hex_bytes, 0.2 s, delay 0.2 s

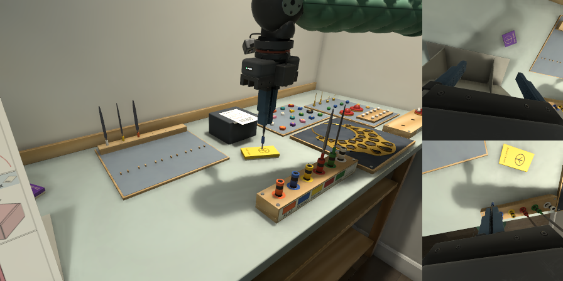R 111 184 473, -1 100 1, 81 0 58, 4. L -427 109 336, 0 100 0, 81 0 58, 110. Base. Camera 349, 0 45 90, 100 1 0

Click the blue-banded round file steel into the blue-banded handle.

6BC831849800800800FF9804801805800800800000800800800
